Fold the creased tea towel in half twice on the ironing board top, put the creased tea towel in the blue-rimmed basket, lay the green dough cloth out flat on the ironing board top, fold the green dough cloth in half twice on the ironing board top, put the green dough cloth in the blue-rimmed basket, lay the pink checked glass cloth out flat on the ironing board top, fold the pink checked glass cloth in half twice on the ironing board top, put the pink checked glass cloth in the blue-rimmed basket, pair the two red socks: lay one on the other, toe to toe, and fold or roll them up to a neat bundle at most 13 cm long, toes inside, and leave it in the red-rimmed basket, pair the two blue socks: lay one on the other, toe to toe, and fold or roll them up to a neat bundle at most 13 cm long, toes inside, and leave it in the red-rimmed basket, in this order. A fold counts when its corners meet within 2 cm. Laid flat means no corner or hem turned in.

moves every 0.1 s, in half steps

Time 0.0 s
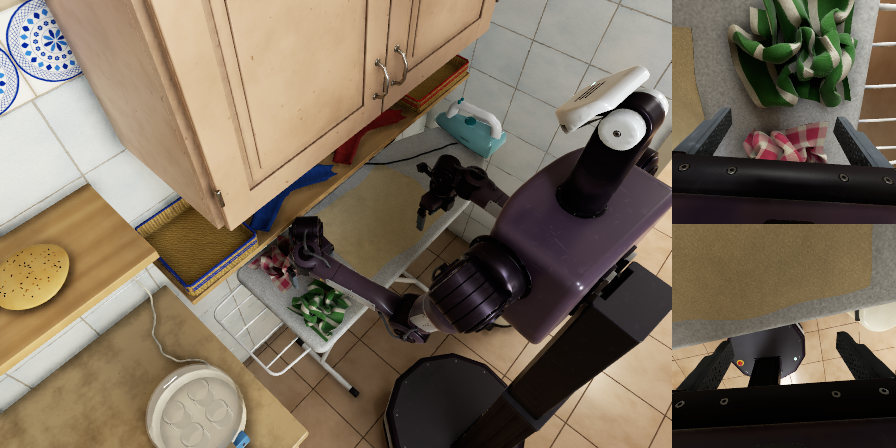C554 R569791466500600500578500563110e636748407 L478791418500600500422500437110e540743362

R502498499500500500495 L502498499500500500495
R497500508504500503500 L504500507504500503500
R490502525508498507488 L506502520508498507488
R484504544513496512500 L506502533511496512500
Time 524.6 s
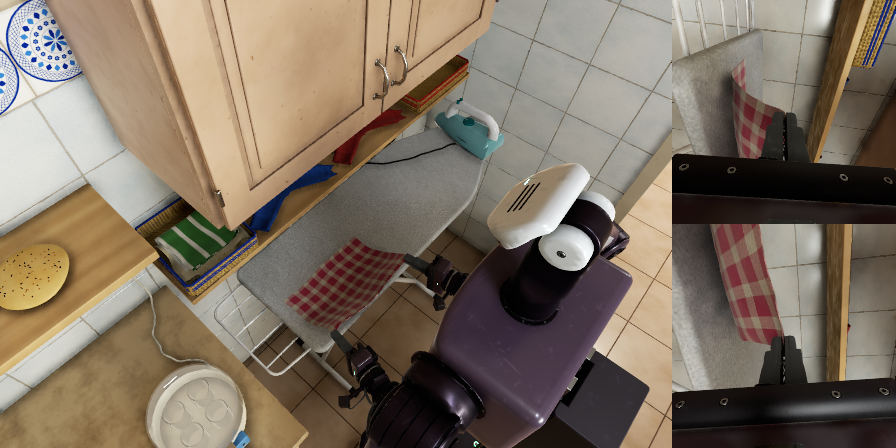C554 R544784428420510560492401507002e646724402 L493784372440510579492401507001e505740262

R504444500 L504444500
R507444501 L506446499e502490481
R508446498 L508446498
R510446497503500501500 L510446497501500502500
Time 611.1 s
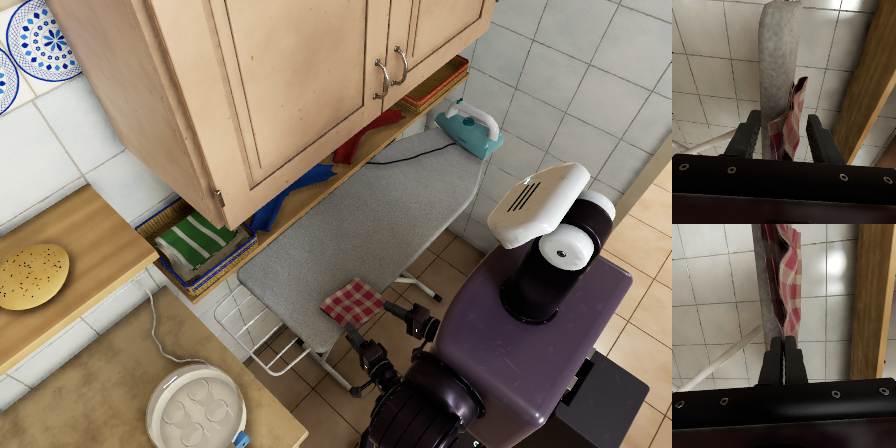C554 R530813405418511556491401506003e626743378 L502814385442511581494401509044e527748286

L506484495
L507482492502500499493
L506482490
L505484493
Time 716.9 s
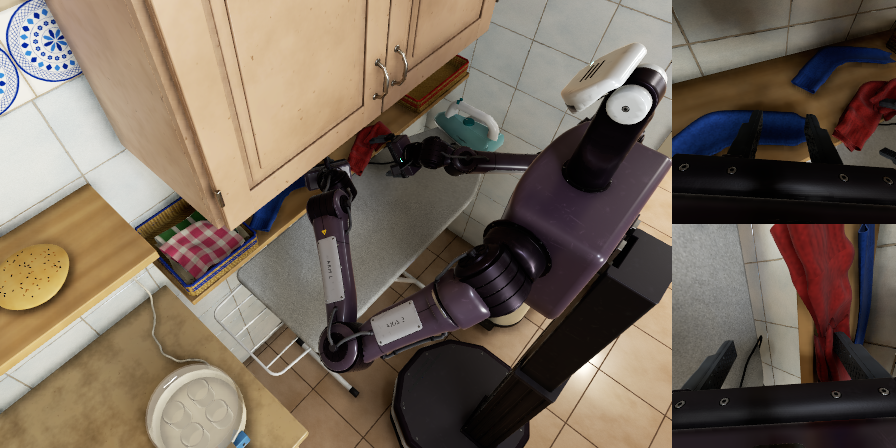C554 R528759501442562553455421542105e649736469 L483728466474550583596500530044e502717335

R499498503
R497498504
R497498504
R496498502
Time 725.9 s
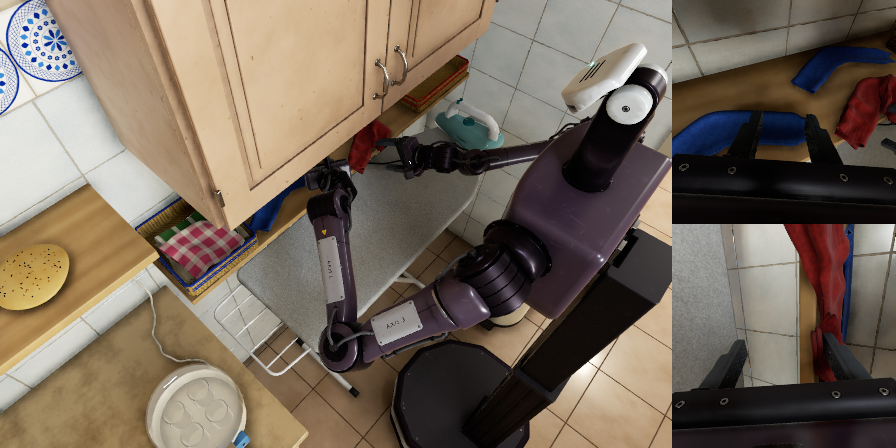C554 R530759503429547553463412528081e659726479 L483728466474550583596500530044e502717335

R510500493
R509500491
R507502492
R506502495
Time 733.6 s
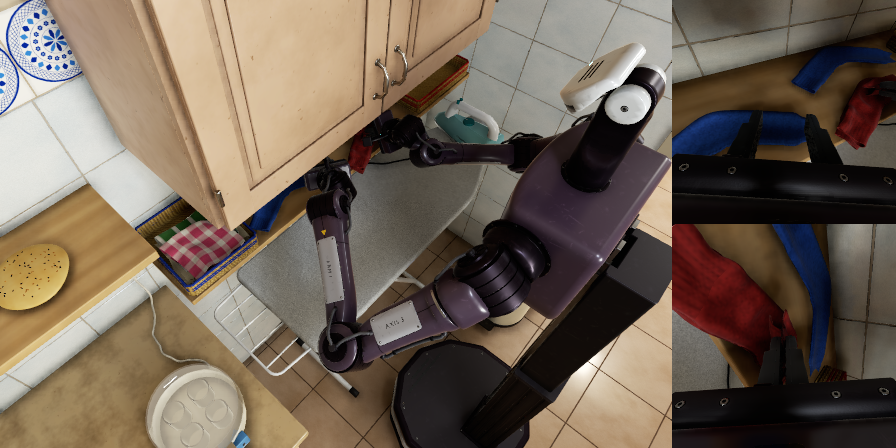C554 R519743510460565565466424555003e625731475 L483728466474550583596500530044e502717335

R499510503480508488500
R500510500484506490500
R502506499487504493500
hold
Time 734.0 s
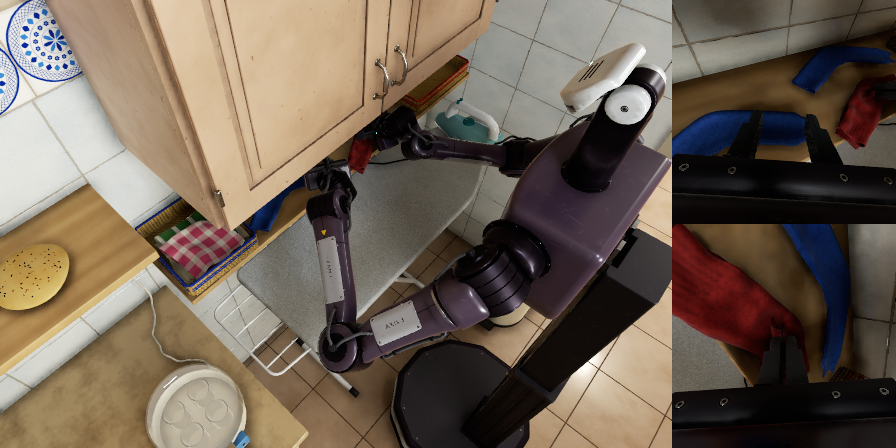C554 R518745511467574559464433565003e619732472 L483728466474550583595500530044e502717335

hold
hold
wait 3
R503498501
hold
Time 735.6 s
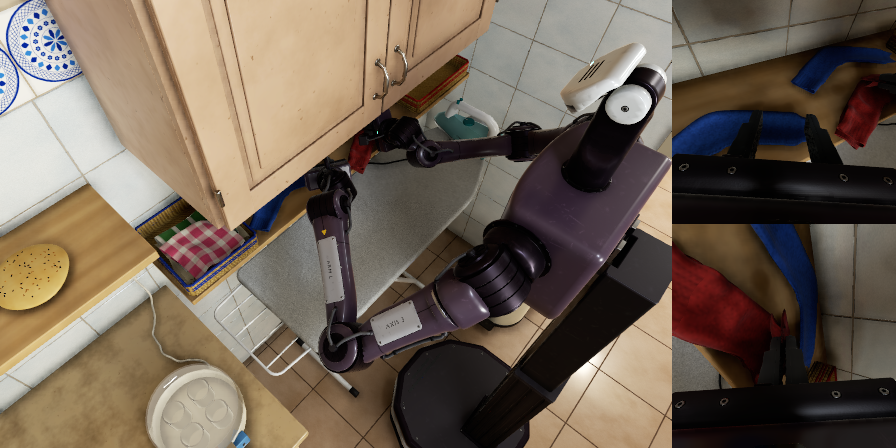C554 R517739512459555573473417548003e622725481 L483728466474550583596500530044e502717335

R490498512522500513500
R493506508
R501510502
R506514495491500496500
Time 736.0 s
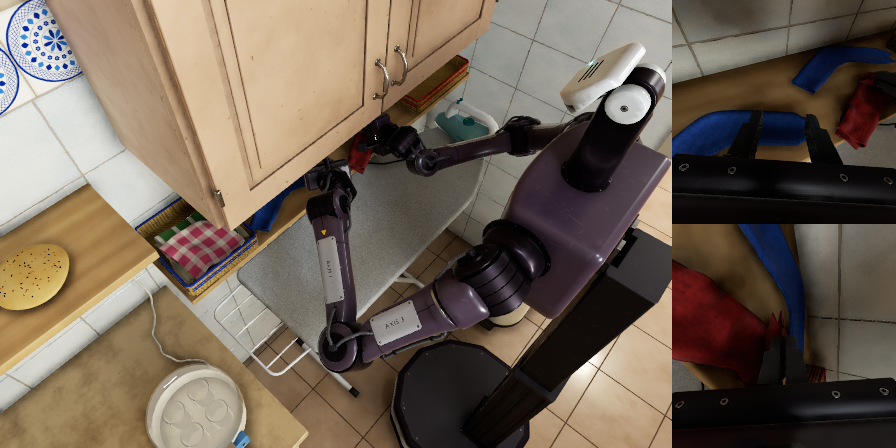C554 R515741514457546578478411540003e622723483 L483728467474550583596500530044e502717335

R508516489482500491500
R512514487478500487500
R512510489478500487500
R511506490476500488500
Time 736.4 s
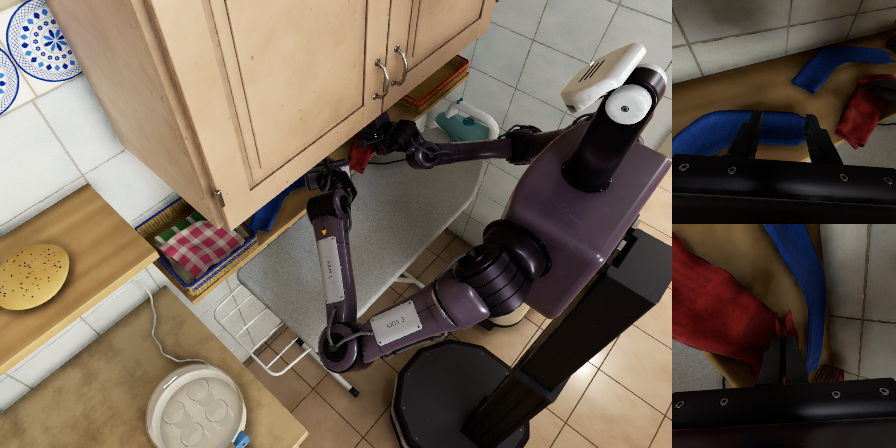C554 R517744512461561569470421553003e623728478 L483728466474550583596500530044e502717335

R511506490478500487500
R509504491481500489500
R508504494485500492500
R505500497491500496500
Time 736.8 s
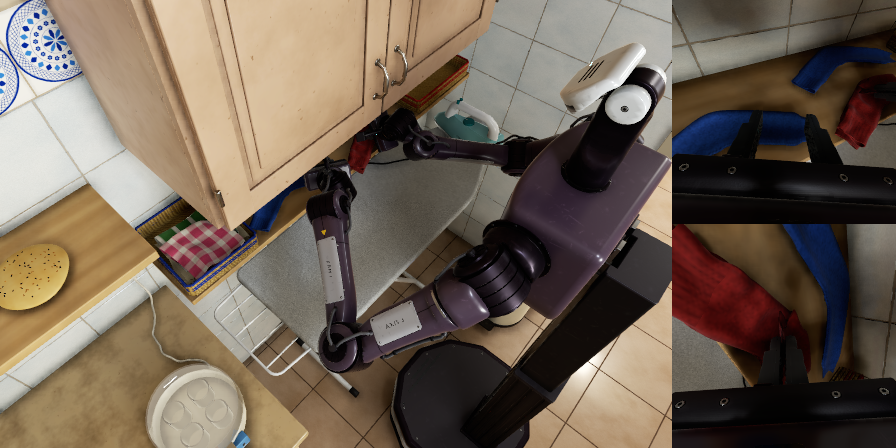C554 R518745510467573559464432564003e620732472 L483728466474550583596500530044e502717335

R504498498
hold
hold
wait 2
R504498495497500499500
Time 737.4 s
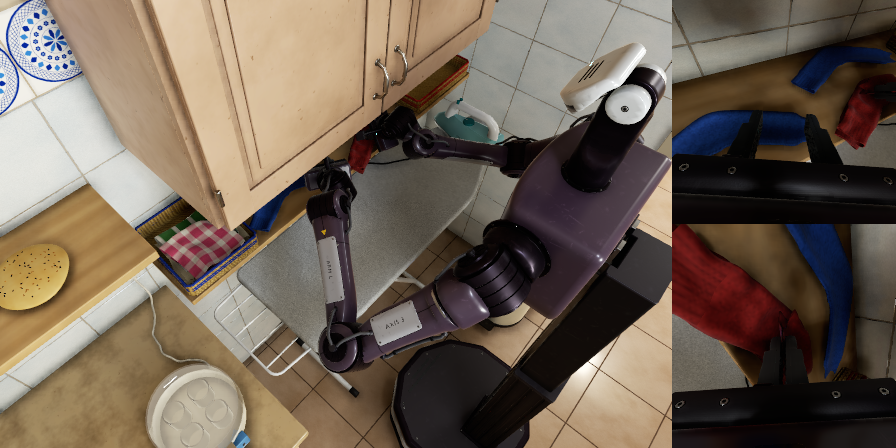C554 R518745510467574558464433565003e620732472 L483728466474550583596500530044e502717335

R506500495
R506500495496500497500
R506500495496500497500
hold
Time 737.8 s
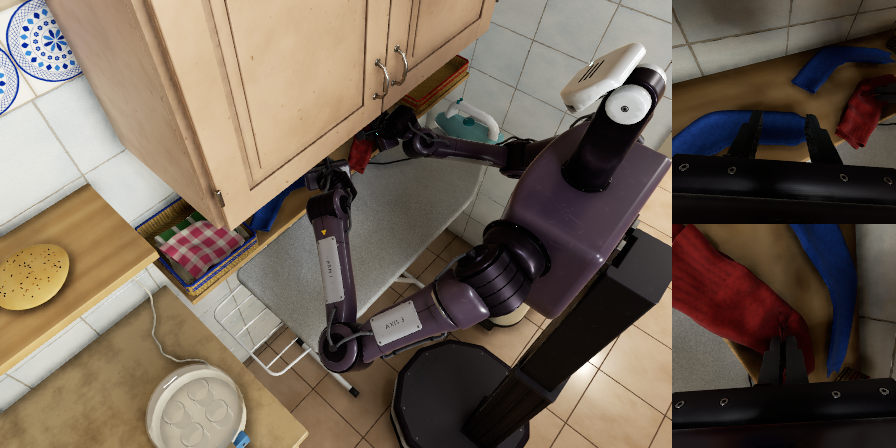C554 R519746509468576557463435566003e619732471 L483728466474550583596500530044e502717335

hold
hold
R504498498500500500511
hold
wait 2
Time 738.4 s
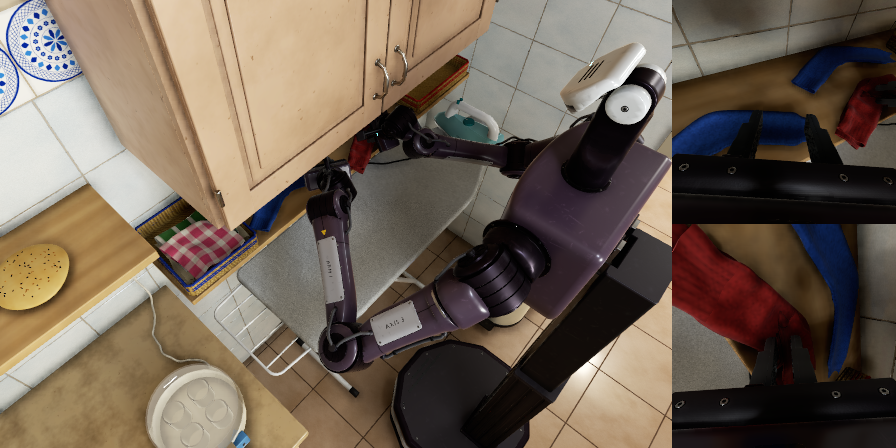C554 R519746509468576557462435566014e619732471 L483728466474550583596500530044e502717335

hold
hold
R503498501500500500510
R501496502
R500494504
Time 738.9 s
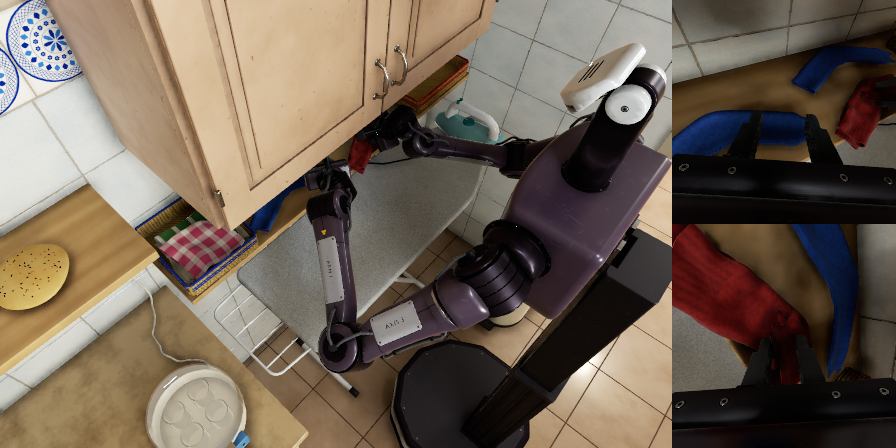C554 R519745509468576556462435566024e619732471 L483728466474550583596500530044e502717335

R498492505
R498492505
R500492504
hold
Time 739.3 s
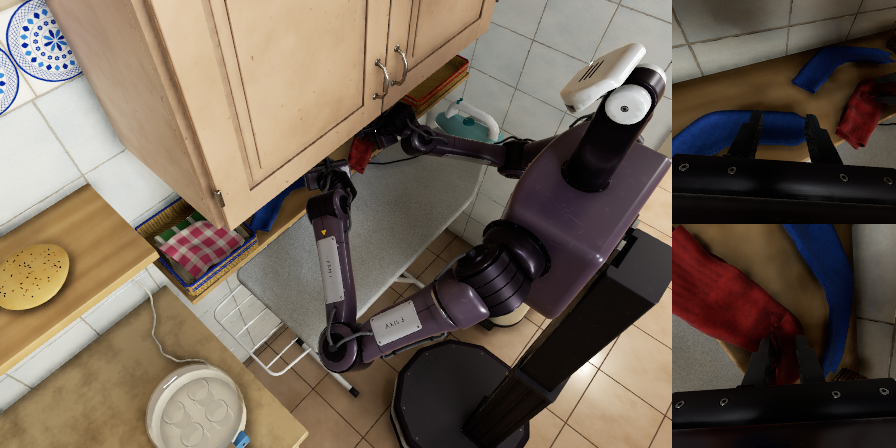C554 R518744511468576556462435566024e618732471 L483728466474550583596500530044e502717335

hold
hold
R507498496
R509498491
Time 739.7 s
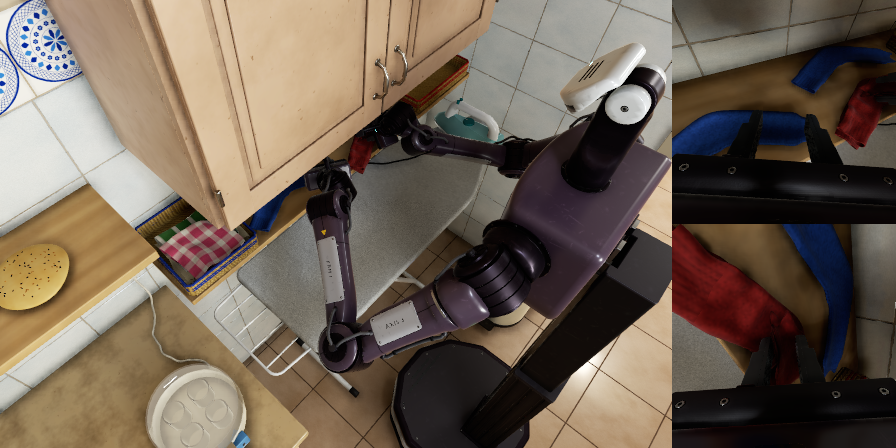C554 R519744510469576556462435566024e618732471 L483728466474550583596500530044e502717335

R510496488
R509496487
R511496486
R511496486
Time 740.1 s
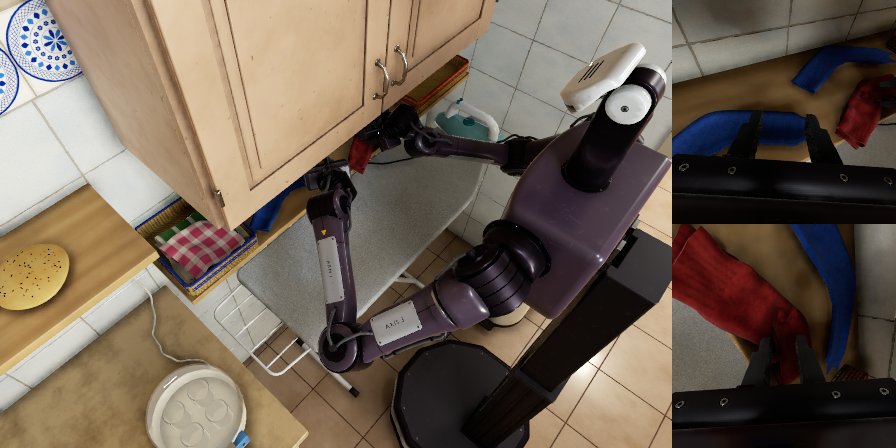C554 R520743507468576556462435566024e620731472 L483728466474550583596500530044e502717335

R511494486
R509494487
R509494487
R511494486
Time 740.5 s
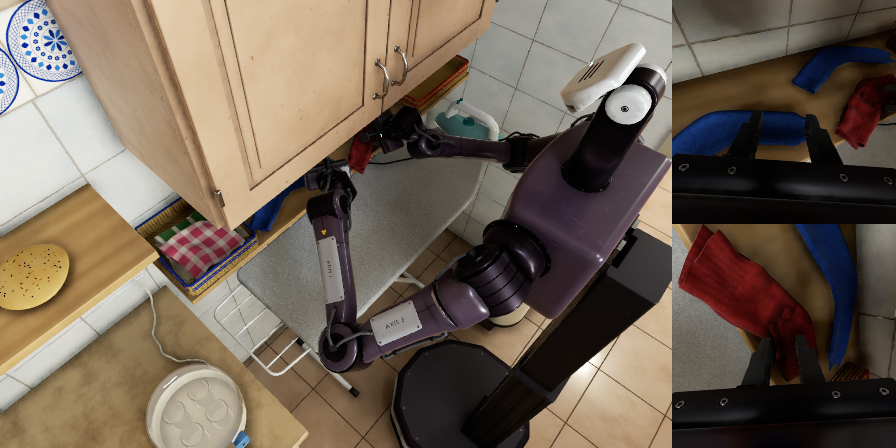C554 R522743504468576557462435566024e621731474 L483728466474550583596500530044e502717335

R510494488
R508494489
hold
hold
hold
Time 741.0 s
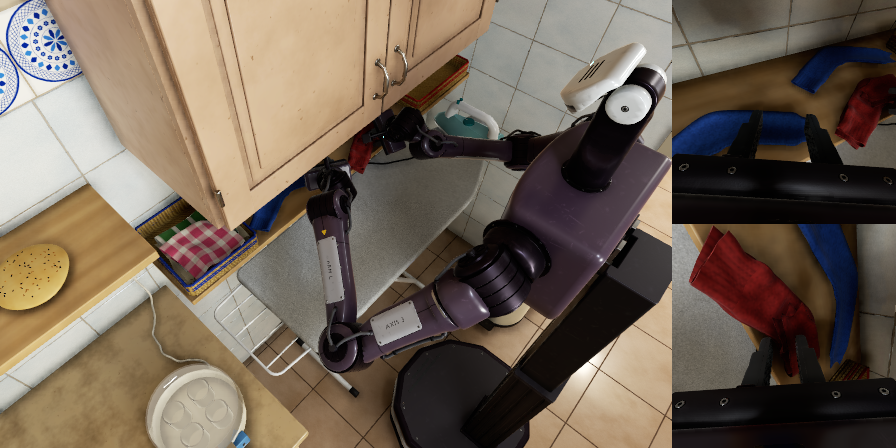C554 R523742503468576556462435566024e622730475 L483728466474550583596500530044e502717335

R504496495504498503500
R507496487508494507507
R511498481514490511500
R511498478518488513511
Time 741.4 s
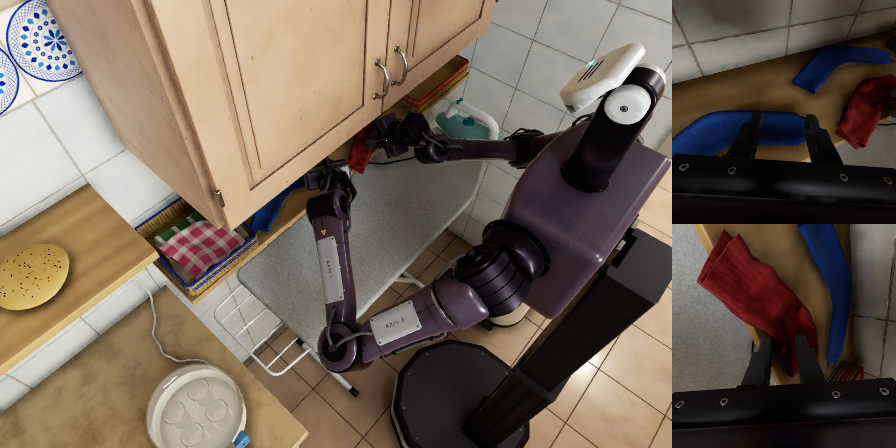C554 R523742501463571560463430560024e627729478 L483728466474550583596500530044e502717335

R511498477518488513500
R508498476520488512516
R506500477520486512500
R503502476518486513505e512470528
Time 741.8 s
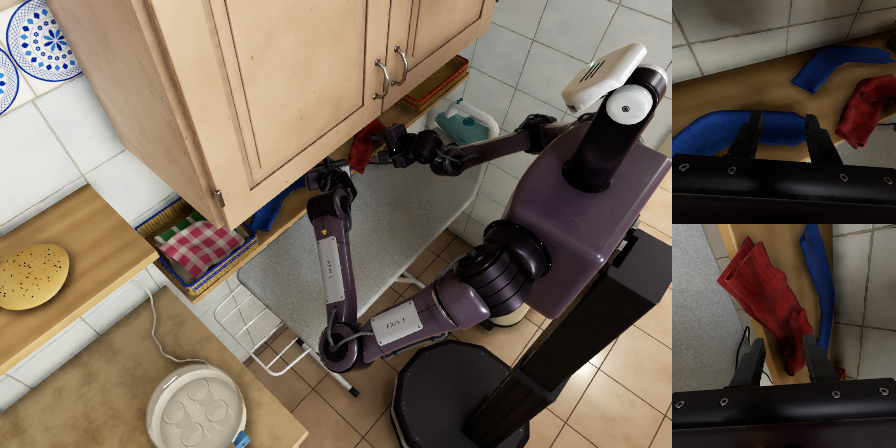C554 R525742496450557565465418545040e634722486 L483728466474550583596500530044e502717335

R502504474516486514500
R504506473514486515506
R503510471514486515500
R503512471515484517505
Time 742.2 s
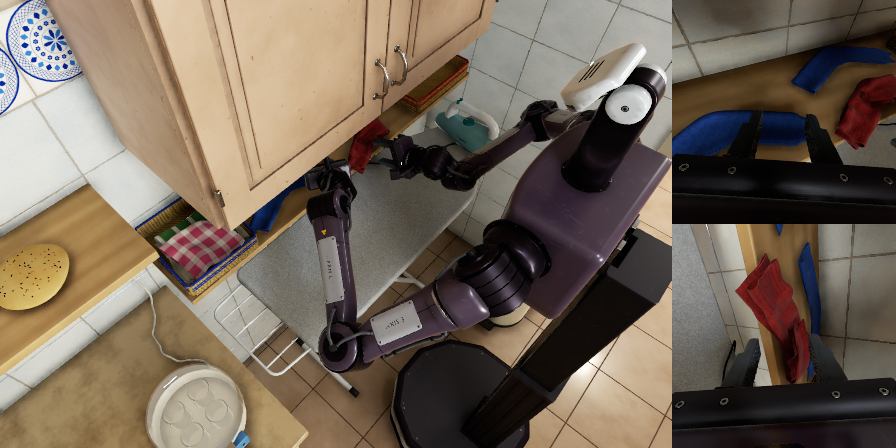C554 R525743490437543565471410531051e634716491 L483728466474550583596500530044e502717335

R499514471515484517500
R500516473514486515505
R494516476514486515500
R491516478514486515509
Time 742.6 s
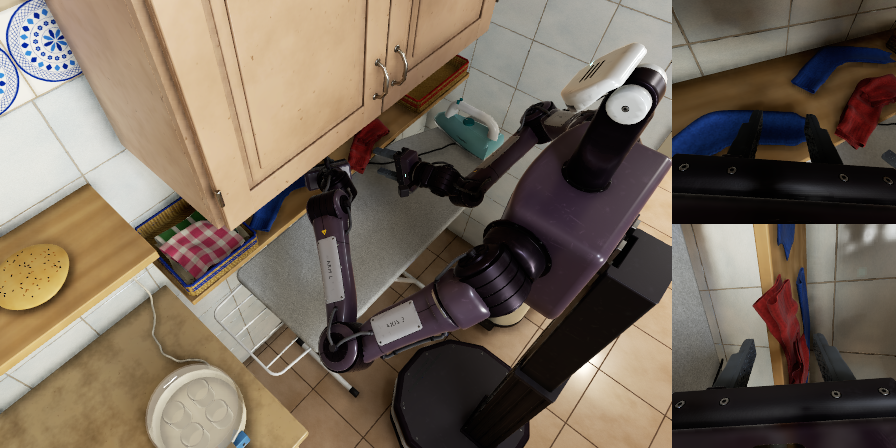C554 R524747485425527561480404518061e635717490 L483728466474550583596500530044e502717335

R487518480514484515500
R483518484513482516500
R484514490509484513500
R489512492505488509500e492496502
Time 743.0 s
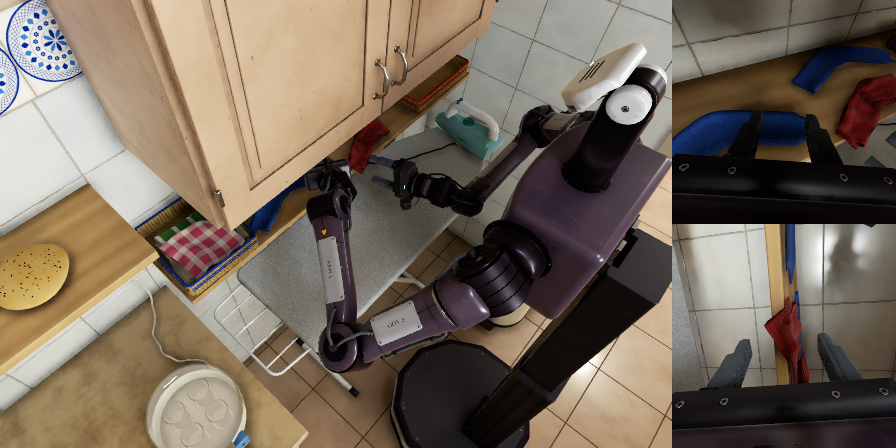C554 R520751482416513553489401507070e635719489 L483728466474550583596500530044e502717335

R495506494503494505500
hold
hold
hold
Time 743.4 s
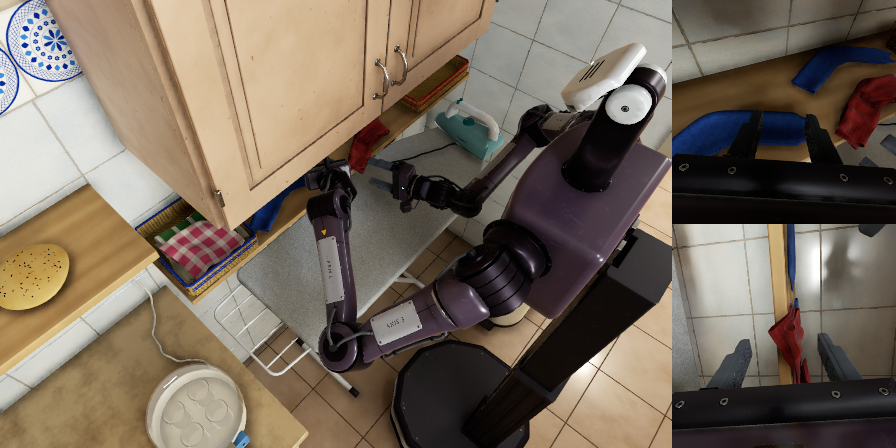C554 R519752481414510551491401505070e634719489 L483728466474550583596500530044e502717335

R499498503
R496498505
R492498506500498500500
R490498507
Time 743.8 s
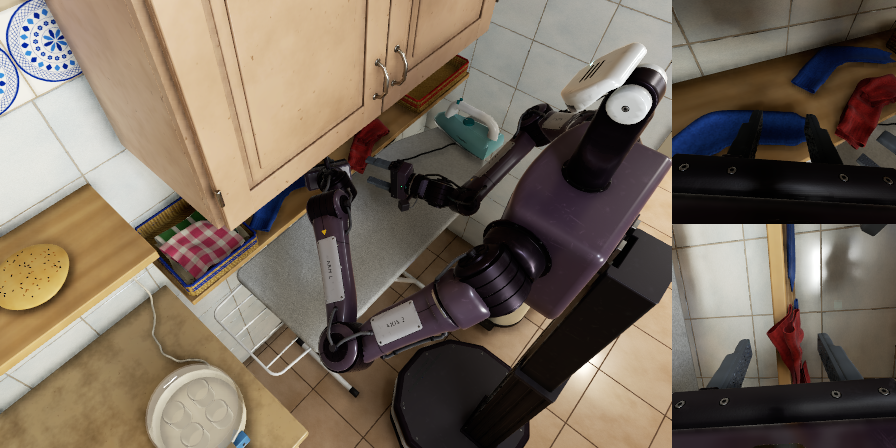C554 R517752482414510550491401505070e633718489 L483728466474550583596500530044e502717335

R489498510
R488498508
R491498509500498500500
R491496509
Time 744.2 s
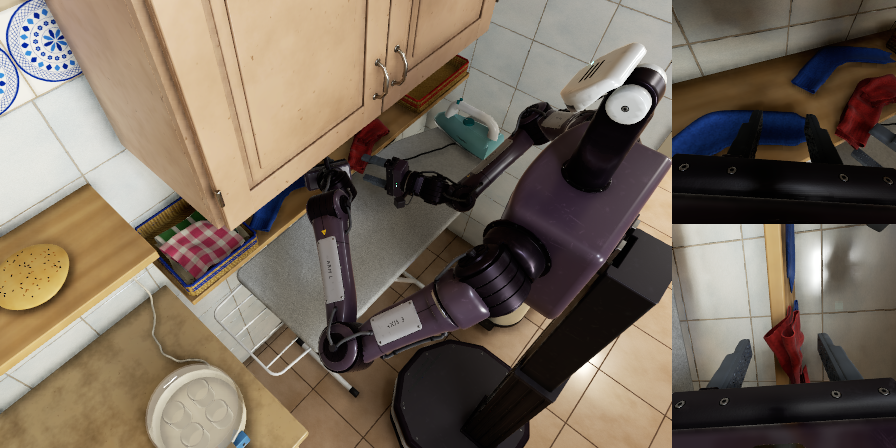C554 R514752485414510549491401505070e633717490 L483728466474550583596500530044e502717335

R490496512
R489496510500500500493
R494492505
R498490501500500500485
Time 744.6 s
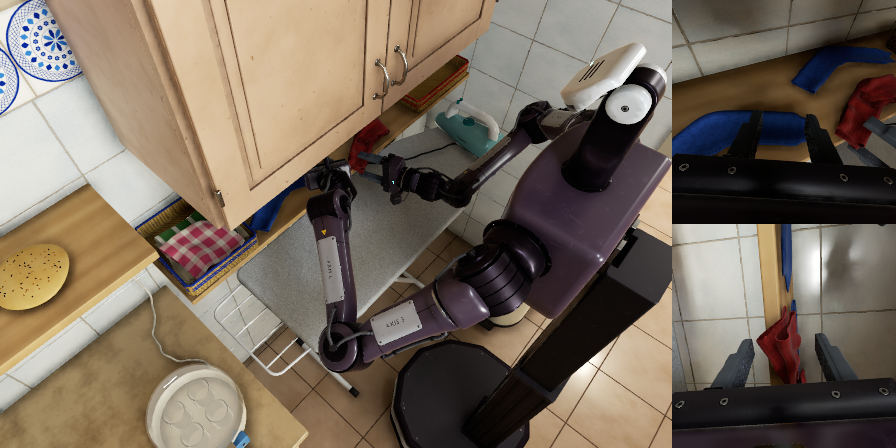C554 R512751487414510549491401505058e632717490 L483728467474550583596500530044e502717335

R506488495
R512486492500500500487
R509484495
R504482498500500500492
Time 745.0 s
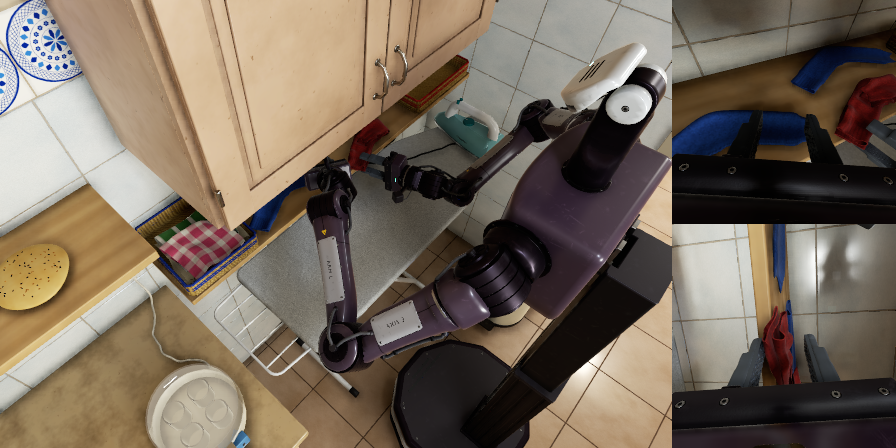C554 R513748486414511549491401505035e633716491 L483728466474550583596500530044e502717335

R502484499
R504488498
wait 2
R502498499
hold
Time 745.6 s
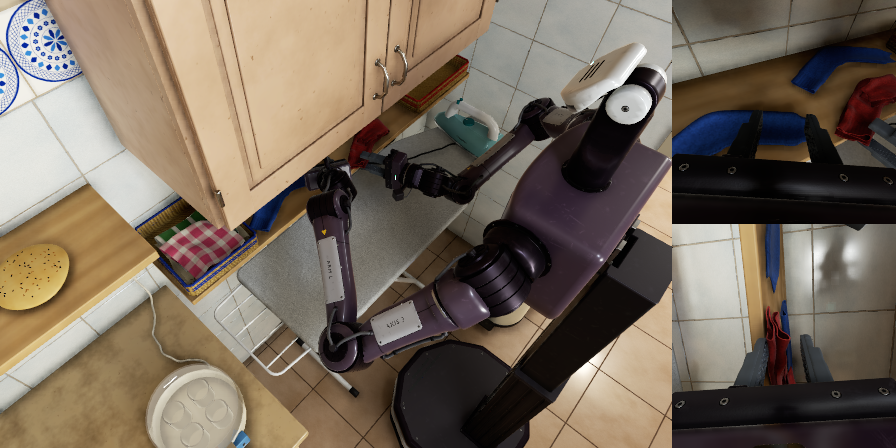C554 R513746486414511549491401505034e633715491 L483728466474550583596500530044e502717335

hold
hold
R504498498500500500495
hold
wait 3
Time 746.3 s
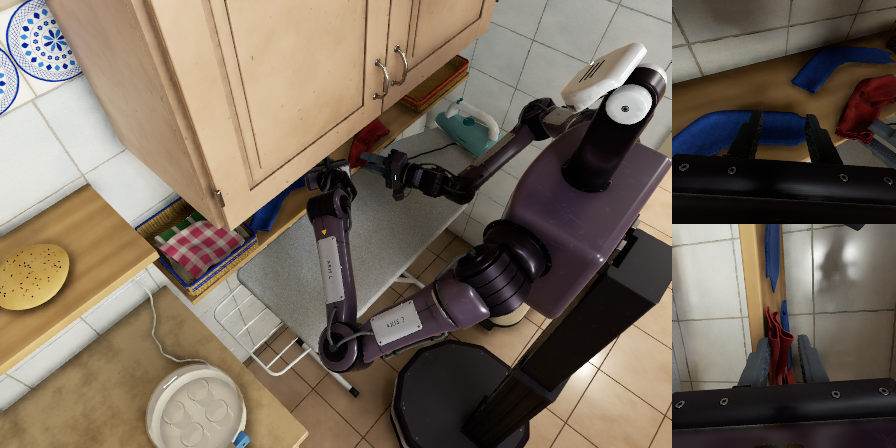C554 R513746486414511549491401505029e633715491 L483728466474550583596500530044e502717335

hold
R502500499501500502495
R502502499
R503504496500500500494
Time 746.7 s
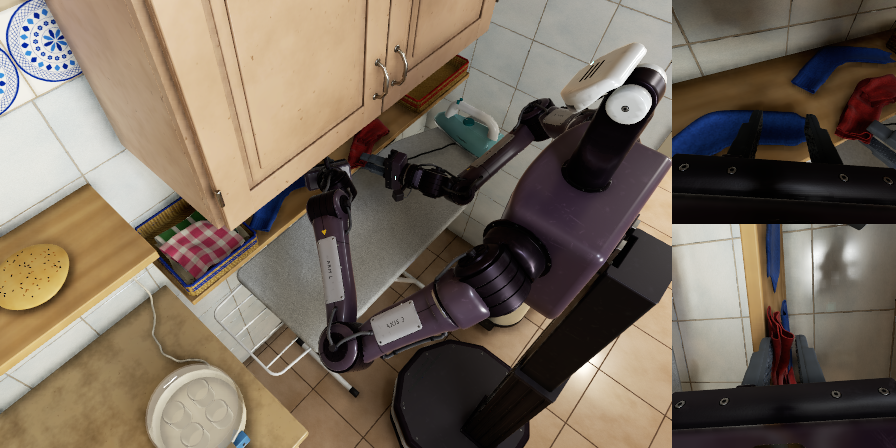C554 R513746486414510550491401505018e633715491 L483728466474550583596500530044e502717335

R503504496
R504504498500500500495
R504504498
R504504498500500500496
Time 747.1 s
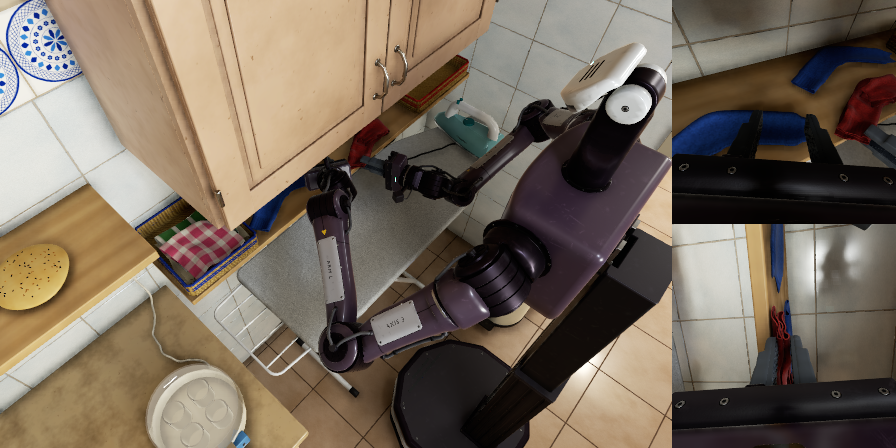C554 R514748486414510550491401505008e633716491 L483728466474550583596500530044e502717335

R502504499
R502506499500500500492e495496503
R504506498
hold
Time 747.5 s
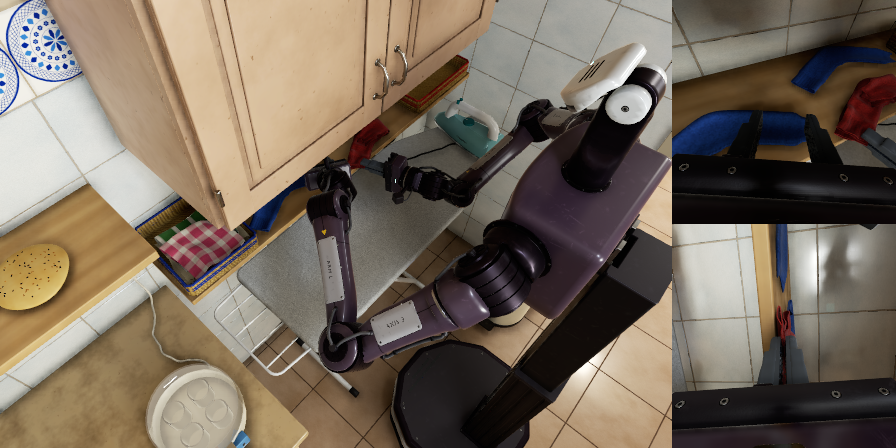C554 R514749486414511549491401505004e633716491 L483728466474550583596500530044e502717335

R504502498
hold
R502500499
hold
hold
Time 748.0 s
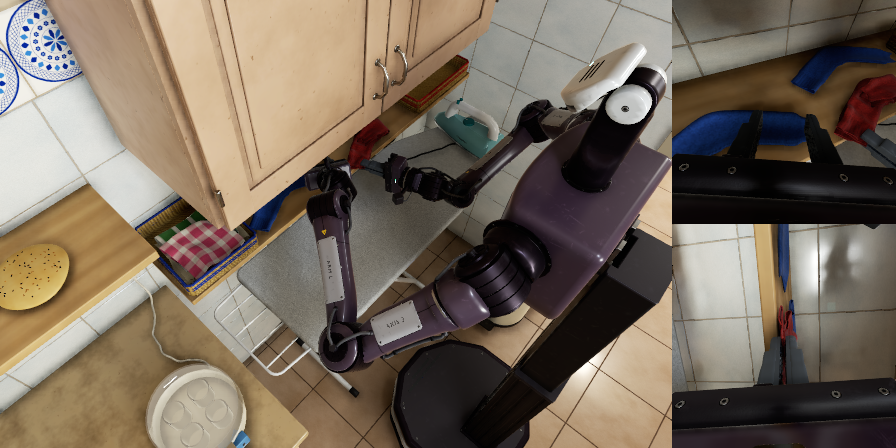C554 R514750486414511550491401505004e632716491 L483728466474550583596500530044e502717335

hold
R504494498496500502500
R504490498492500506500
R504488500488502508500
R504486500486502507500
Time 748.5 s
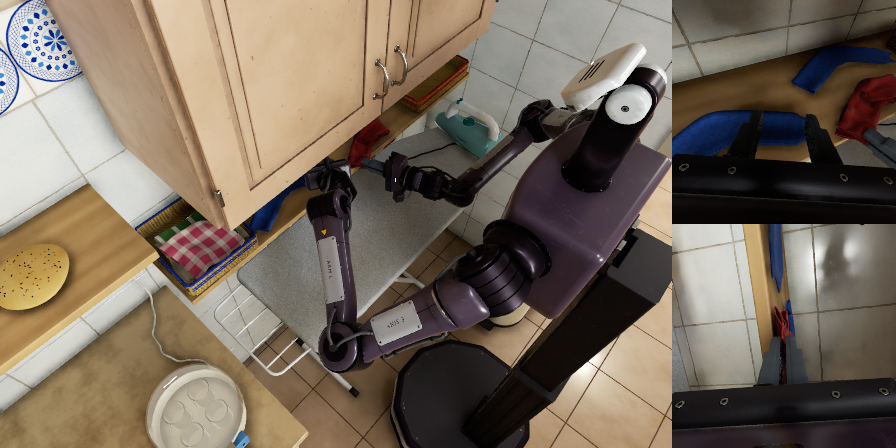C554 R514748486414510549495401511004e633716491 L483728466474550583596500530044e502717335

R504484500482502509500
R504484500480502513500
R505484502478502514500
R505482502476502514500
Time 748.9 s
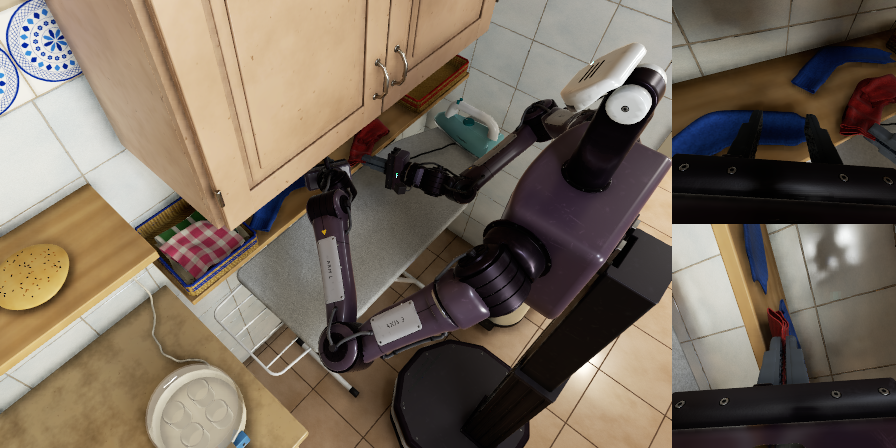C554 R514745486414510549503403526004e636716491 L483728466474550583596500530044e502717335

R505482504474502515500
R505484506472504516500e506494504
R505484506472504516500
R504484507472504516500
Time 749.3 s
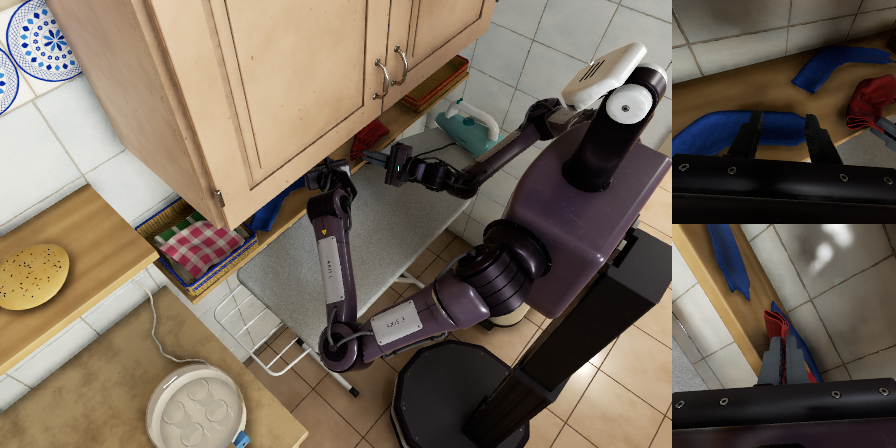C554 R515741488414510549515412545004e638715491 L483728467474550583596500530044e502717335

R506486508472502516500
R506488508472502516500
R506486508472504516500
R507486510471504515500
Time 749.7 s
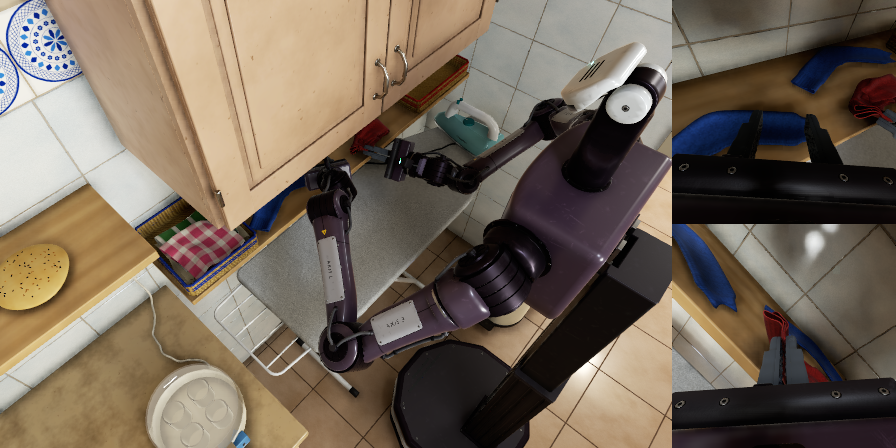C554 R516739490414510549527426562004e641715491 L483728467474550583596500530044e502717335

R508488512471502515500
R506488512472502516500
R506488512472504516500
R508488512474504515500e507494505
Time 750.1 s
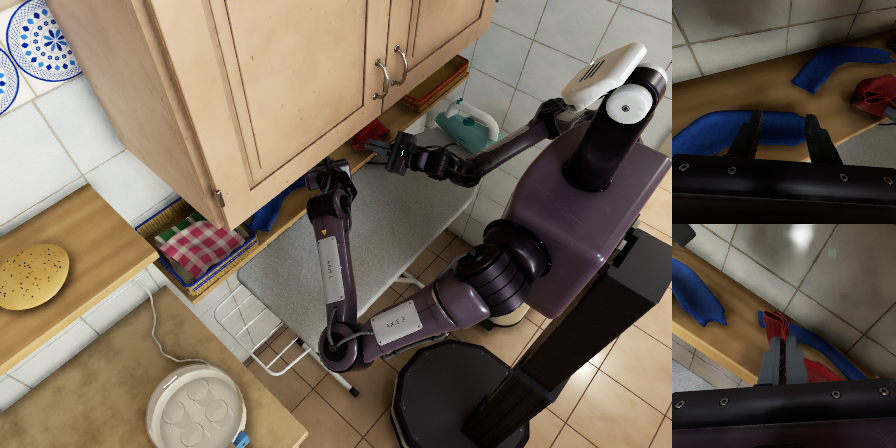C554 R517736493414510549536445575004e645715491 L483728467474550583596500530044e502717335

R508490512474504515500
R507490514472504516500
R507490514472502516500
R509492513472502516500
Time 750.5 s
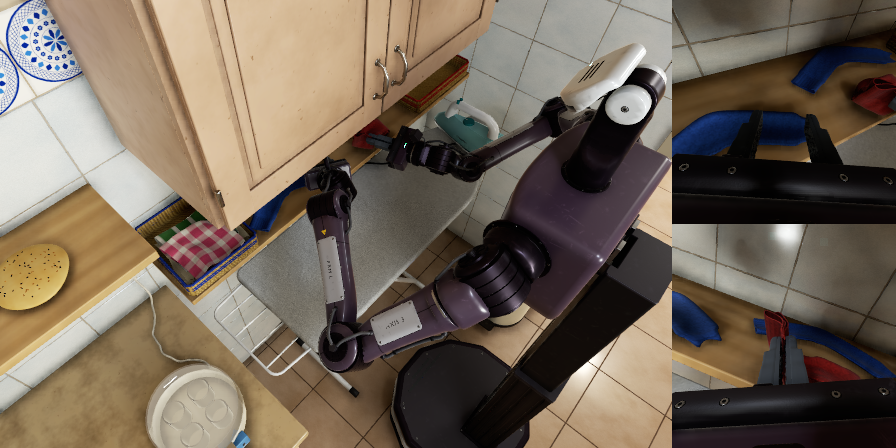C554 R518734496414510549544467584004e648714492 L483728467474550583596500530044e502717335

R510494515472504516500
R508494516472504516500
R508494516472502516500
R508494516471502515500
